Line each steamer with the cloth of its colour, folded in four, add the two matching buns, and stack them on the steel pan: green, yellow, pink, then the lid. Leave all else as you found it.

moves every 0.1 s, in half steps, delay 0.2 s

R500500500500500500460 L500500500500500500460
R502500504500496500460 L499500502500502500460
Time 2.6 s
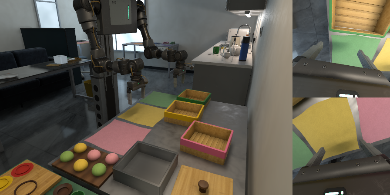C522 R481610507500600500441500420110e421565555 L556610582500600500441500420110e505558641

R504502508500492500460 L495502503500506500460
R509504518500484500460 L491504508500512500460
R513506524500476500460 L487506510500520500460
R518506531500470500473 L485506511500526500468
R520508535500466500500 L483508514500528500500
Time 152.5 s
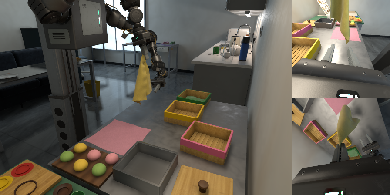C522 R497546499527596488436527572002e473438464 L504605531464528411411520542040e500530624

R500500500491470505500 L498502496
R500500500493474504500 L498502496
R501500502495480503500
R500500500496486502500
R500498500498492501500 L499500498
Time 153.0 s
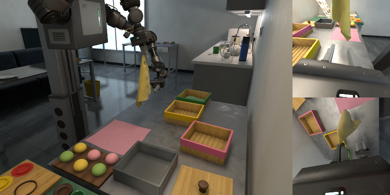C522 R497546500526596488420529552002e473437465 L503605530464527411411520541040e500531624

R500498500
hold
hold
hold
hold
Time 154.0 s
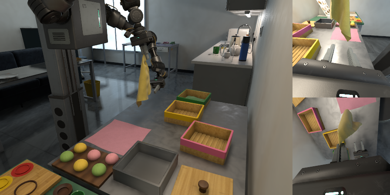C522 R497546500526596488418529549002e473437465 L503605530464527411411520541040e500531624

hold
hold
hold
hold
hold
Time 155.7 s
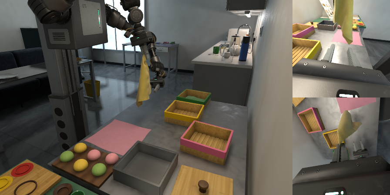C522 R497546500526596488418529549002e472437465 L503602526471523407407516533040e498533625

L500476470497480511500
L500478470495480512500
L500478470495480512500
L500478470497480511500
L501480472498482510500
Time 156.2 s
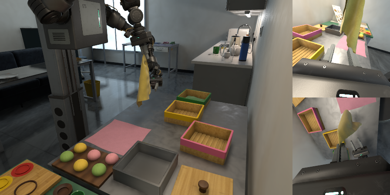C522 R497546500526596488418529549002e472437464 L503596518486517402401507515040e495536627

L501484479497486508500
L500490487497492504500
L500496496498496501500
hold
L500500500
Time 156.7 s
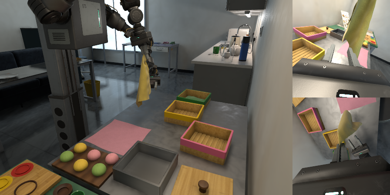C522 R497546500526596488418529549002e472437464 L504592512497515401400500503040e493539627

hold
hold
L499498498
L497494495
L494490489
L494486485
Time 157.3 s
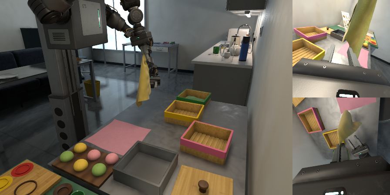C522 R497546500526596488418529549002e472437464 L503592512498514401400500502040e493538627

L493488483
L494492480
L494496480
L496498479e508500480
L498502479
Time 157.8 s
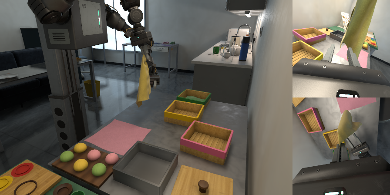C522 R497546500526596488418529549002e472437464 L502589507498514401400500503040e494539625

L500502478
L500504478
L500504478
L501504484
L501504488
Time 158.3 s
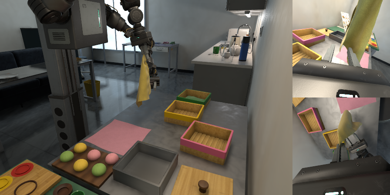C522 R497546500526596488418529549002e473437465 L502590501497514401400500503040e495540620

hold
hold
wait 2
L500500500500500500460
hold
hold
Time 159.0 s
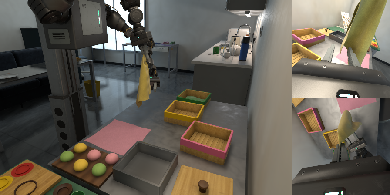C522 R497546500526596488418529549002e473437465 L502590500498514401400500503040e495541618

hold
hold
hold
hold
hold
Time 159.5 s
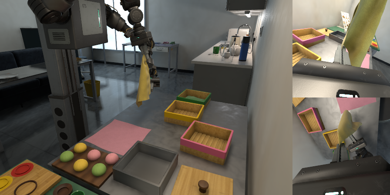C522 R497546500526596488418529549002e473437465 L502590500498514401400500503002e495541618

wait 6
R499500498499502498500 L501498502502500499500
R499502498501506497500 L501498506
R499502498504514498500 L504500512505502497500
R498502496506520499500 L506502515506504495500
R500504496507526496500 L507500519508506494500
R499506494509532495500 L509498522510508493500
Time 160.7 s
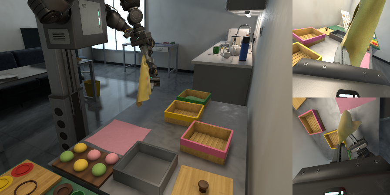C522 R497547500527596488423529557002e473438464 L503590502497517402400502504002e496538620

R499506494509534495500 L510496524511508492500
R500506496509536495500 L508496525511508490500
R500506496509538495500 L508498523511508490500
R500506496511538494500 L509496522510508493500
R500506496511536494500e502504495 L511494521511508492500
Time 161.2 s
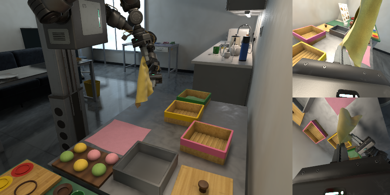C522 R497548498526596487446526580002e474440463 L505590508492527404401510511002e500531624

R500508496511536494500 L511496521511508492500
R500508496509536495500 L510496520511506492500
R502508495509536495500 L509496518513506491500e515464503
R503508496511536494500 L509494518513504491500e517460502
R503508496511538494500 L509494518513504491500e513464504
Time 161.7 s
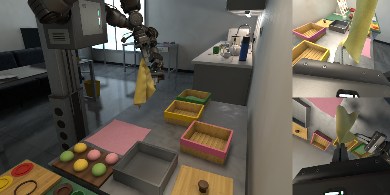C522 R497550497527596487477520595002e475443461 L508589514489538408403515518002e503522626

R500510496511538494500 L508494516516504492500
R503510496511536494500 L510492515516504492500
R503510496509536495500 L510490515515502490500
R503510496509536495500 L510492515515502490500
R503510496511536494500 L507492514514504493500
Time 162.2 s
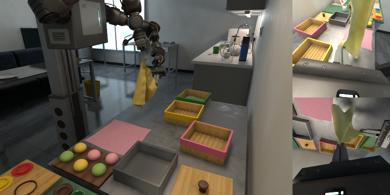C522 R498553496527596487512510599002e477446460 L511587518490551414405521523002e506513627

R503510496511536494500 L507490514514504493500
R503512496512536496500e504510498 L509488513515504490500
R503512496509536495500 L509488513515504490500
R503510496511536494500 L510488515516502492500
R503510496511536494500 L510488515516502492500
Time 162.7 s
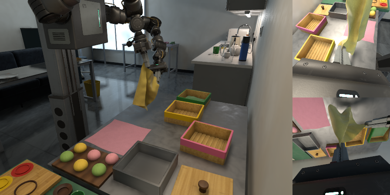C522 R499556495526596487544500590002e478449459 L513584522492562422408525529002e509504627

R502510495511538494500 L511488512516502492500
R502510495509536495500 L510488511516502492500
R502510495509536495500 L510486511516500492500
R503510496511536494500 L511486512515500490500
R503512496512536496500 L511486512515502490500
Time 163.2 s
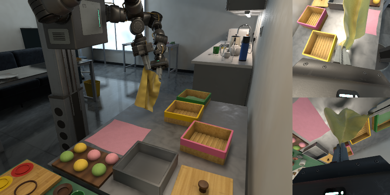C522 R500559494526596487574489567002e480453457 L516580526497574433410527534002e511495625

R503512496512536496500 L511486512516502492500e509462479
R503510496511536494500 L510486511516502492500e509460479
R503510496509536495500 L509486509514502493500
R503512496509538495500 L508486511514500493500
R504510495506538495500e503508505 L508486511514498493500
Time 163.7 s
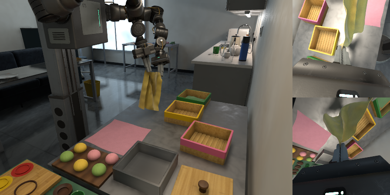C522 R500562493526596487590481540002e481458454 L519577529502582443413529539002e513486621

R502510495504538495500e503506514 L506488511514498493500
R502510495503538496500 L507488510514496493500
R502510495502538495500 L507486510512494494500
R502512495502538495500 L507488510513496495500
R502510495503536496500 L507488510515496494500
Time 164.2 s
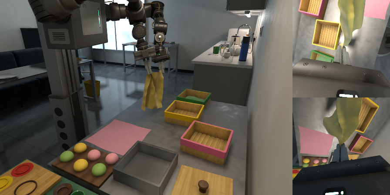C522 R501565492525595482597476506002e482460457 L521574532509588454413530540002e514479617

R502510495503538496500 L507488510514496493500
R502510495503538496500 L506488508512496494500
R500510496502536495500 L506488508512496494500
R501508497502530495500 L505490506511496494500
R501506497501524497500 L503492505509498495500
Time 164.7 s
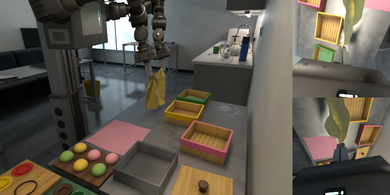C522 R502568490522595476592472472002e483465459 L523570534516592465413530540002e515473611

R501504497502516499500 L502494504505498497500
R500504500502510499500 L501496502504498498500
R500502500
hold
hold
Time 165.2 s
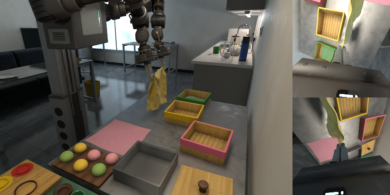C522 R502569490520595475587471460002e484467460 L523569535518593470413530540002e515470608

hold
hold
hold
hold
hold
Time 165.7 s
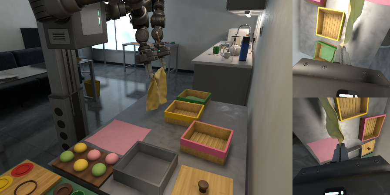C522 R502569490520595475587471460002e484467460 L523569535518593470413530540002e515470608

hold
hold
hold
hold
hold
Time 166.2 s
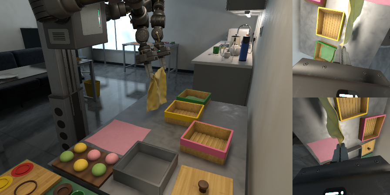C522 R502569490520595475587471460002e484467460 L523569535518593470413530540002e515470608

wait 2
R500500500
R503502496 L504502498502500499500
R508506494 L509506495
R516512487502500499500 L514512493504500500500
R519518481504500498500 L520516490506498499500e505504466
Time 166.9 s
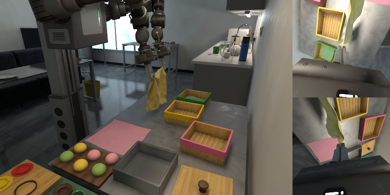C522 R502569490520595475587471460002e484467460 L524570535519594470413530540002e516470607

R518524479505500497500 L523522488509498495500e506506459
R515526481504500495500 L521526489509498495500e506512459
R507526487503500496500 L509526495507498496500e504516473
R495526498e501516497 L496526502505498497500e505526488
R480526508502500499500e502514508 L481526512e505534504
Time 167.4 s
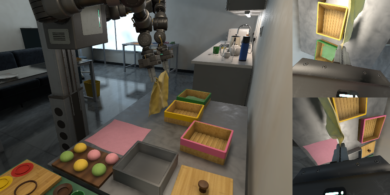C522 R507576485522595478586470459002e484472454 L529576532521595477413529541002e517473598

R468522517 L471522517e502530512
R463522519 L463522519
R461524520 L460524519
R462524518 L461524516
R465524516501500502500 L464524514501500502500
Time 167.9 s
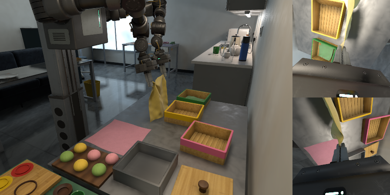C522 R500582488523595478586470459002e485477458 L522582536522595478413529541002e517480601

R467526515 L467526515
R467526515 L468526517
R467524515501500502500 L466526518501500502500
R468524517 L465524516
R468524517501500502500 L467524515501500502500e498536514
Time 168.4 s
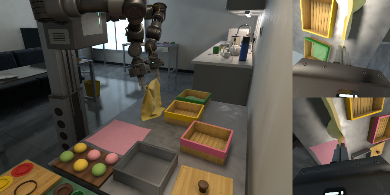C522 R491588492522595479587471459002e485483463 L513589540521595479413528541002e517486602

R465526516500500504500 L467524515502500504500e496538513
R467526515501500506500 L467526515503500505500
R467526515 L468526517
R467526515504500503500 L467528515502502504500
R467526515505500504500 L467526515503502505500
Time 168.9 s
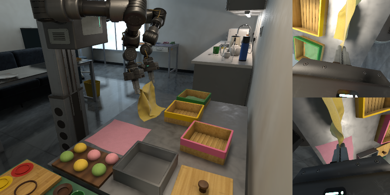C522 R483595496518596480587474459002e485491468 L505595544518596480412525541002e516495604

R465528516503500505500 L465526516503500505500
R467526515503500505500e495526521 L467526515503500505500
R467526515 L469528514502500504500
R471524513502500504500e495536507 L470526516502500504500e490534507
R475522513503500505500e494542497 L473522514502500504500e489534513
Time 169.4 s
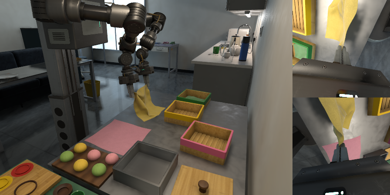C522 R474602500515597482588479458002e485498471 L496602548514597482412521542002e515502605

R480518510e493536495 L478518509502500504500e491530514
R485512506501500502500e496524500 L487512505e493520508
R490508503 L493506504501500502500
L496502502
hold
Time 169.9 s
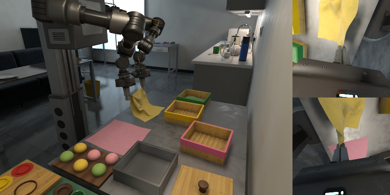C522 R468607503512598483589482458002e483505471 L490607551512598484411518542002e514508608

hold
R497500499498500501500 L498500501
R497500499495502503500
R496500500491502505500 L497500504502500499500
R494502501488502506500 L496500505
R490502498484502508500 L496502505504500498500
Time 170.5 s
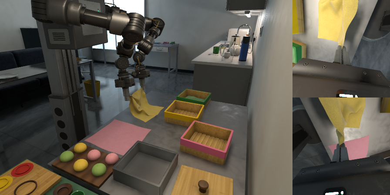C522 R468608503511598481589482458002e483506473 L490608551512598484411517542002e514509608

R490502498484504508500 L494502505
R490500498484504508500 L494500505504498498500
R492500497484504508500 L495500507
R492500497484502508500 L497500506504500498500
R493500499485502506500 L496502505
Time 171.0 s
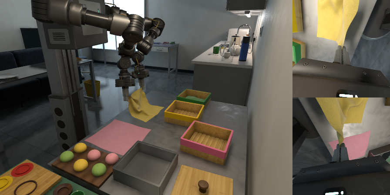C522 R465608503503594467589482458002e481507482 L488608553513598486411518542002e514509605

R494500501488502504500 L496500502502500499500
R496500500493502504500 L496500502
R497500499
L500500500
hold
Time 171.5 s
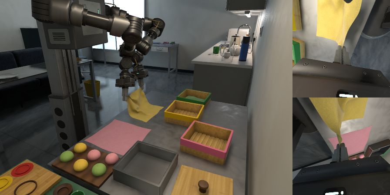C522 R464608503498591458589482458002e480509487 L488608554514598488411518542002e514509604

hold
hold
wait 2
R502500499 L502500499
R505502497503500501500 L505502497
R511506494504500503500 L512506496501500502500
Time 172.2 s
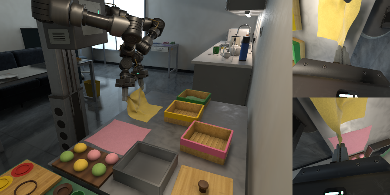C522 R464608502498591458589482458002e480509487 L488608554514598488411518542002e514509604

R516508492506500503500 L516508496503500505500
R520510492506500503500 L521510493504500507500
R524512490509500504500 L527512491504500507500
R526516489509500504500 L527514491504500507500
R528516488507500505500 L527514491504500507500
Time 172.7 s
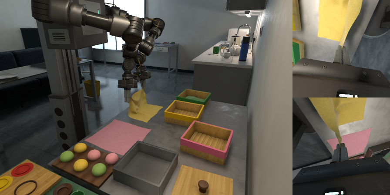C522 R469611500495593463590488457002e481509481 L493611552509599491410512542002e514509604

R526518489505500506500 L527516491504500507500
R525518492505500506500 L527518491501500506500
R525518492503500505500 L527518491501500506500
R525518492503500505500 L527518491503500505500
R525520492503500505500 L525520492503500505500
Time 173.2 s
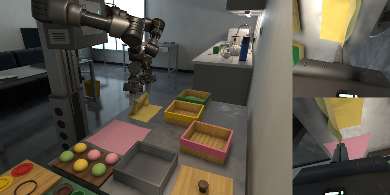C522 R475615498490594467590494457002e482510476 L500615550503600493410506542002e514510603

R524520490504500507500 L524520490504500507500e501504477
R522520491504500507500e494522489 L524520490504500507500e502504474
R522520491504500507500e494524492 L524520490504500507500
R522522491504500507500 L522520491504500507500
R523522492504500507500 L524520490504500507500
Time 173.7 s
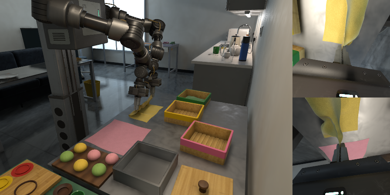C522 R482620496484594470590501457002e480515474 L507621547497600496409499542002e514512597

R522522491504500507500 L525522492504500507500
R520520492505500509500 L522522491505500509500
R520522492506500508500 L520522492505500509500
R520524492504500507500e491514523 L520524492505500509500
R518524491505500509500 L519524493505500509500
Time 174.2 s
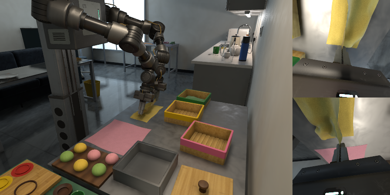C522 R488626493477594474590510457002e479519476 L513627545489599500410490542002e513515589

R515524494505498509500 L517522493505500509500
R515522494504500507500 L514520493504500507500
R512518496504500507500 L511518494503500505500
R508510498 L507512496502500504500
R504506498 L504508498502500504500
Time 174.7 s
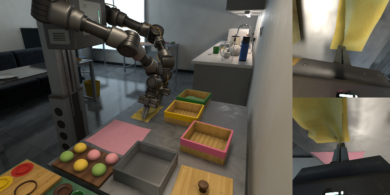C522 R492633491469592477589519458002e475526484 L517633543481598503411482542002e510520580

R502502499500500500500
R500502500
hold
R500500500
R500500500501500502518 L500500500500500500518
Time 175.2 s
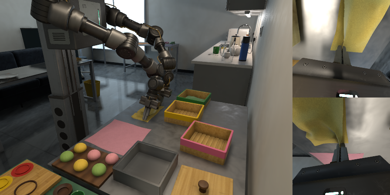C522 R493633491469592477589519458002e473527486 L518633543480598504411480542002e510521578

hold
hold
hold
hold
hold
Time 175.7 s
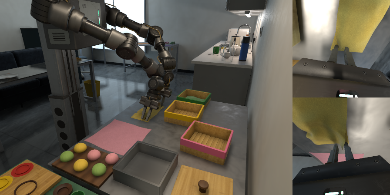C522 R493633491468592478589520458020e473528486 L518633543480598504411480542020e510521578

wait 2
R498492496499500498500 L502490499499500498500
R502480495499500494500 L505478497498500496500
R506462495502500490500e527460432 L507462496496500493500
R509450495503502485500e529454417 L509450495494500489500
R509450495504502482500 L509452495494500488500
R506462499505498484500 L505464497494496489500
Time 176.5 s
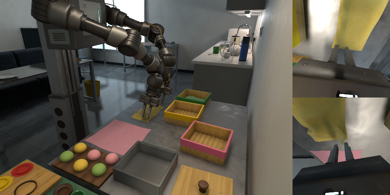C522 R494626490475594478590514458020e479520474 L519626542485599501410486542020e513515583

R505478502506486490500 L499480498495484491500
R505492506507474496500 L495490496494474492500
R507498510507468501500 L487498493493468495500
R509498513505466502500 L483498489492466497500e498506526
R509498518505466502500e497506508 L477498487492466497500
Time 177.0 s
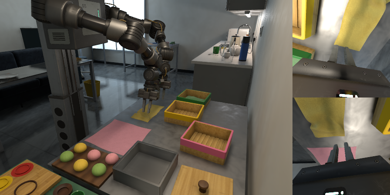C522 R496621491486597481596509473020e481513465 L519621541494600494404496527020e514513592

R510498520506466499500e497514504 L472498485491466496500
R511500521506466499500e497510504 L468498485493466495500
R512500523507466501500e500504513 L467498484493466495500
R514500527507466501500e498502510 L467498484493466495500
R516498526506468499500e498506510 L468498485493466495500
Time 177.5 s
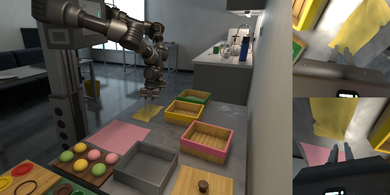C522 R499621497491598483599510505020e481515468 L511620537501599486400501495020e512517597

R513500525506468499500e498504510 L469498484492466497500
R513500520506466499500e499502507 L471500483492466497500
R511500521507466501500e497506504 L472500485493466495500
R511500521507466501500e497506504 L473502487493466495500
R510502520506466499500e497506504 L476502488493468495500
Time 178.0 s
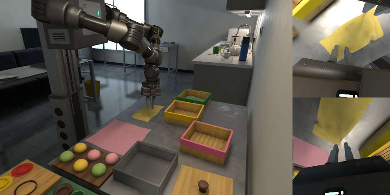C522 R502620504496599488592509539020e480516470 L503620532512598481408504461020e510522599

R510504520506466499500e497508504 L476502488493468495500
R510504520507468501500e498506505 L476502488493466495500
R510504520507468501500e498508505 L476504488493466495500
R510506520506466499500e496510505 L477506490491466496500
R510506520506466499500e497508506 L477506490491466496500
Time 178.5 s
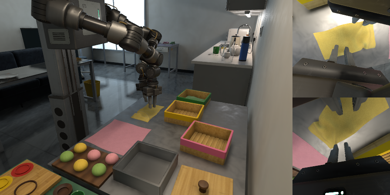C522 R505622509499600493575506566020e480518471 L496621529522595480425504434020e507529597

R510506520506468499500 L476506488494466497500
R508508520506466499500 L474508489494466497500
R509510518507468501500e496512509 L477508490493468495500
R509508518507470501500e496512509 L477508491493470495500e472542481
R506506512504478500500 L483506493495478496500e471540488
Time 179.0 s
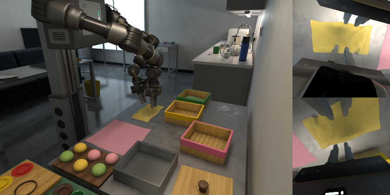C522 R508624514500600498554501584020e479519474 L491623527531593481446501416020e502538592

R505502509502486499500 L489504497498486496500e477530494
L495502498499492498500e487516498
Le496506500
hold
hold
